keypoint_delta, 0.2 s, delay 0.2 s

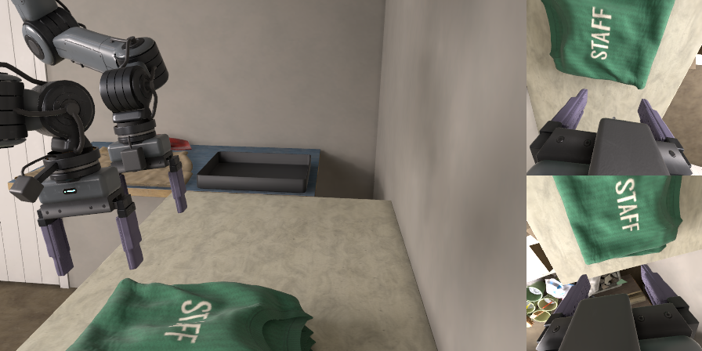R -222 308 656, 16 99 -2, 98 -16 -14, 93. L -192 308 873, 16 99 -3, -98 17 13, 93. Base. Camera 546, 0 27 96, 100 0 0

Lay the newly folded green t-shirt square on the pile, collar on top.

R512496498495498499496502501 L513496497492497503493503502
